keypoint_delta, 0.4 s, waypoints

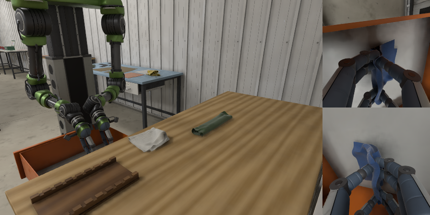R -323 515 812, 34 91 -22, -60 39 70, 0, tips 0 -12 145, 12 5 147, -12 4 147. L -254 514 873, 31 92 -26, 51 -39 -77, 0, tips 0 9 144, 12 -2 146, -12 -4 147. Base. Camera 1279, 0 34 94, 100 1 0

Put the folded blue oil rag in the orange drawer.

R494513505495504509495502509t500530482i500475485m500474485 L495513506494505508494503508t500472483i500523486m500524486 B500500500
